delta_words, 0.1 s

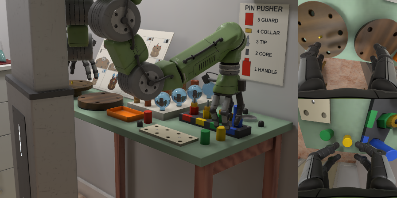R 234 387 1208, 0 100 0, 63 0 77, 38, tips 18 -27 146, 18 27 147, -18 26 146, -18 -27 147. L -283 339 1710, 0 100 0, 77 0 -64, 126, tips 18 74 147, 18 -74 147, -18 -74 147, -18 74 147. Base. Camera 448, 0 25 97, 100 0 0

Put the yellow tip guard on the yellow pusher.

R down 4 away 1t500500500i500500500m500500500r500500500 L right 0 B500500500
